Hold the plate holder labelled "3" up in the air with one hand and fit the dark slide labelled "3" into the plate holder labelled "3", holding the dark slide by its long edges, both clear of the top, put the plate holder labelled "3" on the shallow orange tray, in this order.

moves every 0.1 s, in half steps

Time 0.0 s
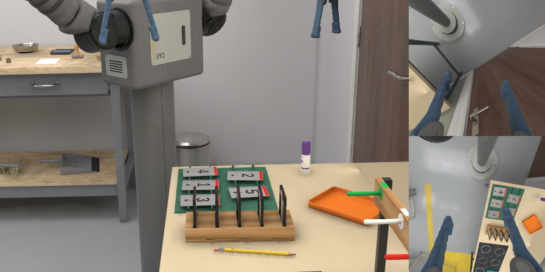C518 R448558626500600500595500532124e364499632 L606577766500600500568500573124e539489721

R500500500500500500460
R493512496500504500460
R484530485500512500460
R468558472500526500460
R455586460500536500474
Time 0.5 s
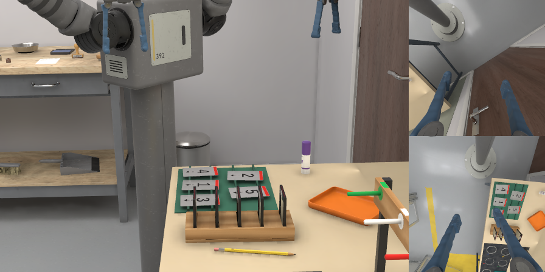C518 R444565623500600500597500522078e362503631 L606577766500600500568500573124e539489721

R449604454500544500500
R448614453500550500500
R453618453499554501500
R462620453499556501500
R470622454499558501500
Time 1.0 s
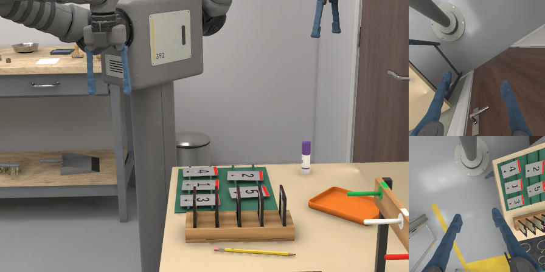C518 R434591612501600501598500482077e352521626 L606577766500600500568500573124e540489722

R480624455499560501500
R494626456497564503500
R511626457497566503500
R533622456497568500500
R552614456497568500500
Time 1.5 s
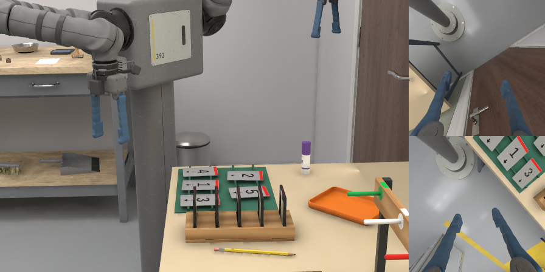C518 R436619602500600501578501437077e354535616 L606577766500600500568500573124e539489721

R568600461497564500500
R576584464497558500500e560718438
R583572469497554500500e576704456
R600562469497552500500
R614556470499550501500
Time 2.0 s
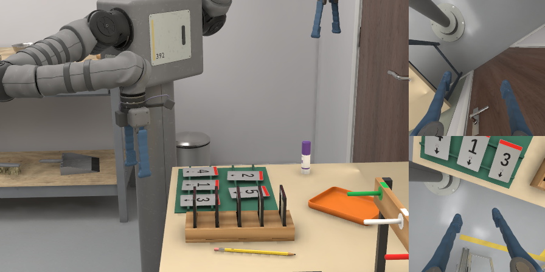C518 R454637595500600501543501410077e369577603 L606577766500600500568500573124e539489721

R624548472499548501500e630594463
R627540472497546500500e630552460
R630532472497542500500e627522463
R627526472497538500500e623508467
R607518477497530500500e603498475
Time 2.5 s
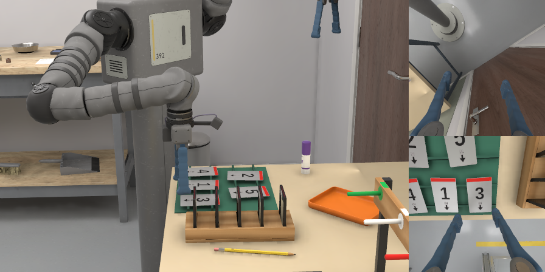C518 R482645589499600501512501401077e398590595 L606577766500600500568500573124e539489721

R581512481497522500500e576494484
R547504489497514497500e541496491
hold
R504500499499502499500
hold
hold
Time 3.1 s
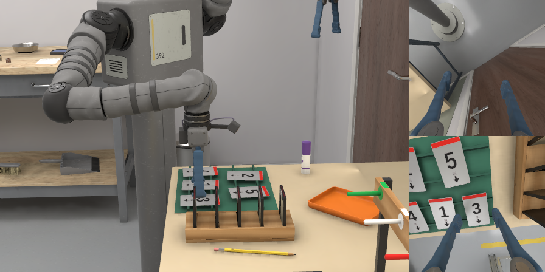C518 R491646587500600500504500400077e408589593 L606577766500600500568500573124e539489721

R499510499
R497520497e496500501
R497530497e494498500
R499534499e496502501
R500532500
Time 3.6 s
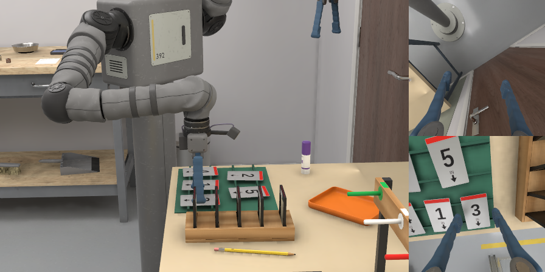C518 R490651587500600500504500400077e408590593 L606577766500600500568500573124e539489721

R500526500
R500520500
R500514500
hold
hold
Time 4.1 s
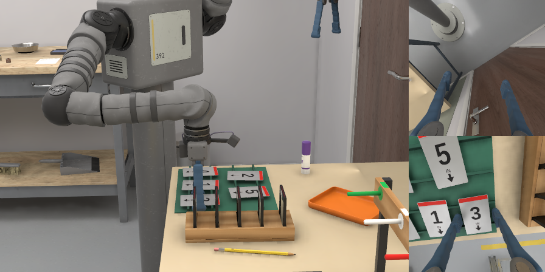C518 R490655587500600500504500400077e407591594 L606577766500600500568500573124e539489721

hold
R500500500500500500478
hold
hold
hold
hold
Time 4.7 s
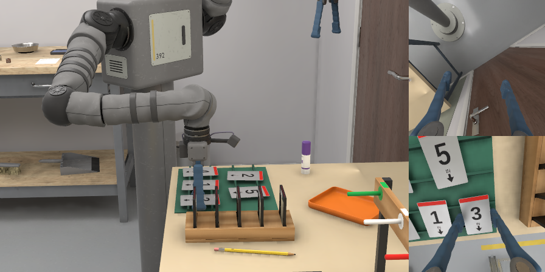C518 R490655587500600500504500400065e407591594 L606577766500600500568500573124e539489721

hold
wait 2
R500480500 L499496473497516503460
R501456501501500499500 L499494443493536507460
R511424503504498493500 L498490404485562511460e482476522
R522404506509496486500 L496488378478578512500e485472533
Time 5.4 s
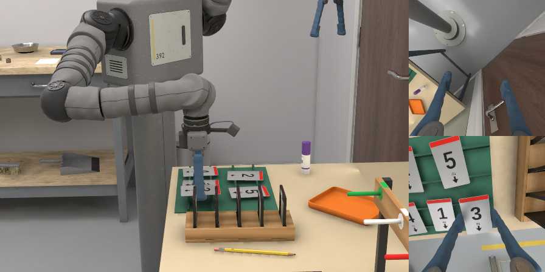C518 R491646587502600501504501400065e407588593 L606576755495600495585507553120e538487722

R541394511514494476500 L495484360474588510500e490472539
R556396516518492469500 L493484355470592509466e498488521
R570404519522492465500 L491484353467592506500e507504499
R580412521522490463500 L491486353463590504500e512520475
R588418524524490461500 L489486351460590502500e514526468
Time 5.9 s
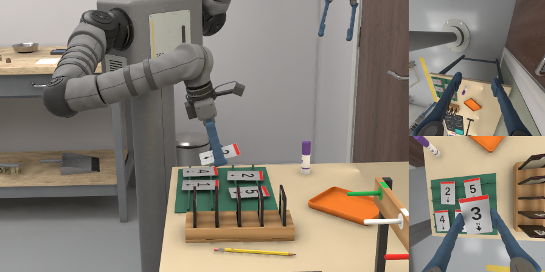C518 R506624591525595517513514402065e409585592 L604573722480596481597516482076e537486724

R593424526523490460500 L488486352458590499500e517530465
R597428527523492460500 L486488351453590494500e517536462
R600432527523492460500 L485488352449588493500e520542460
R604436529524492458500 L485490352447588490500e520546457
R605440530524490458500 L484490351442588488500e523552457
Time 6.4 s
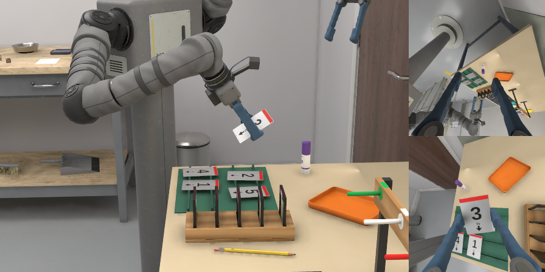C518 R528608597550579536526526407065e420591593 L601570689466588466561493421076e541494715

R605444530523490460500 L482490352438588484500e524554458
R604444532523490460500 L484490354434586479500e525558460
R605448533523492460500 L483490359430584475500e527558464
R605450533523492460500 L483490362426582474500e528562468
R602454533523492460500 L482490369423580471500e532558476
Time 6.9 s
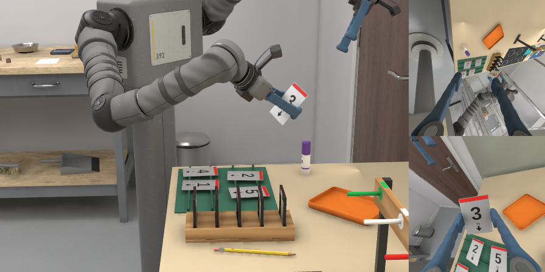C518 R552596605567552553542531415065e437598599 L597567657452574452496444417076e547507707

R599454533524492458500 L483492376420576468500e532562478
R594458533524492458500 L484492386418572465500e530564480
R591460533523492460500 L485494393415568462500e532568481
R585464533523492460500 L488494405414562460500e529566484
R580464532523492460500 L487494416411558460500e527568485
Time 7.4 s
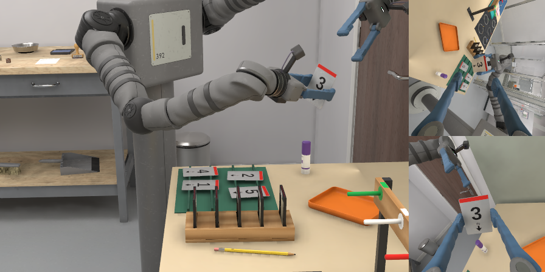C518 R573587612574519565558531425065e455603608 L594565632441555441444419481076e554522703

R573468531523492460500 L490494427409552456500e523566487
R564472530523492460500 L491496437408548455500e523564492
R554476529523492460500 L493496452405544452500e520558495
R546478526522492463500 L496496463407538453500e521554499
R533484521519494468500 L498496477422528461500e516538502
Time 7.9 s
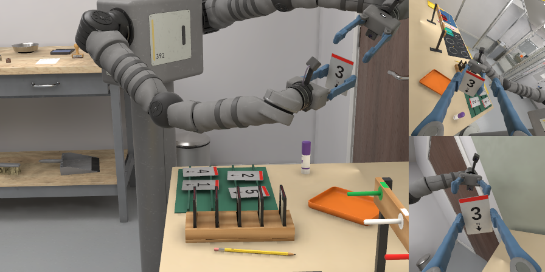C518 R586581619570485570572523434065e471602619 L592564620434533433426458552076e560536701

R522488515514496476500 L499498487440520471500
R511494509509498486500 L499498496464510482500
L499500499482504492500
R501500501 L500500500494502497500
hold
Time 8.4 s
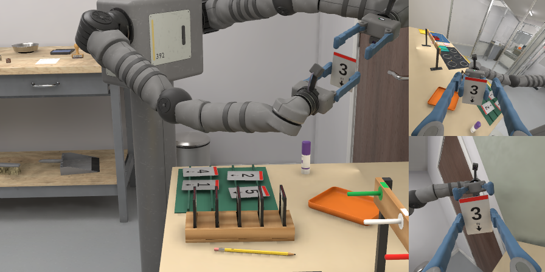C518 R588580620567475570574520436065e476600622 L592564619432525431426479565076e561539702

hold
L500500500
hold
L499500499
L495502494499500501500
L489506488
L482510481499502501500
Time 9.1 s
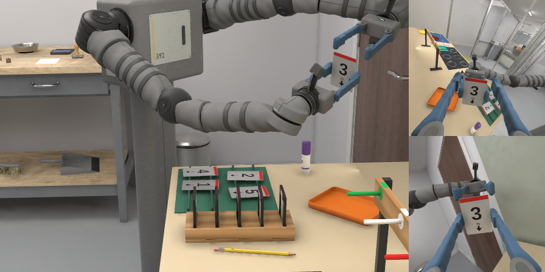C518 R588580620567475570574521436065e476600622 L591564619432525431427479565076e561539701

L477510478
L478508479
L481506482
L488504487
L490504490
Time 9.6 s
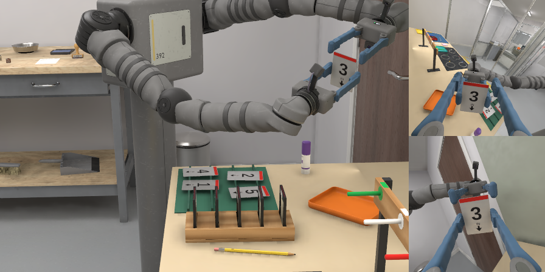C518 R588580620567475570574521436065e476600622 L587566614431524431427479565076e559540699

hold
hold
hold
L500500500500500500478
hold
hold
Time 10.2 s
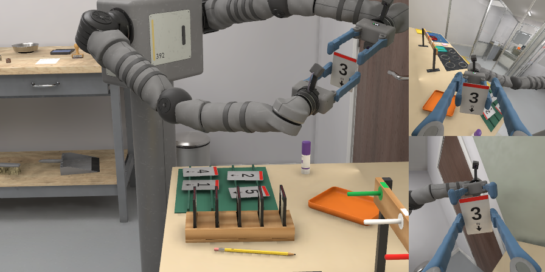C518 R588580620567475570574521436065e476600622 L586566614431524431427479565066e558540698

hold
hold
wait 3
R500500500499500499529
hold
hold
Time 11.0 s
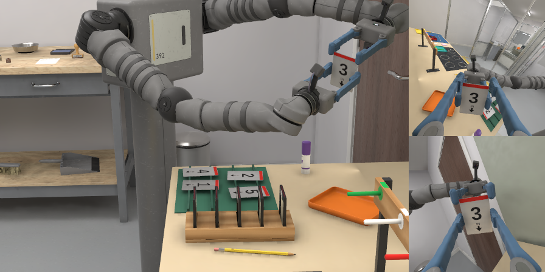C518 R588580620566475570575520437065e476600622 L586566614431524432427479566064e558540698

hold
hold
hold
R490502490
R475508474
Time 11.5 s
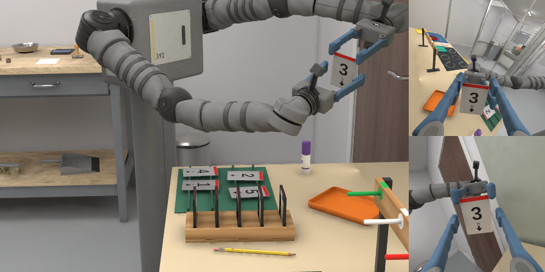C518 R587580620566475570575520436094e476600622 L586566614431524431427479565064e558540698

R449518452500502503500
R424526434497506506500
R403530423494510511500
R392530420490512515500e399548463
R388530421487514518500
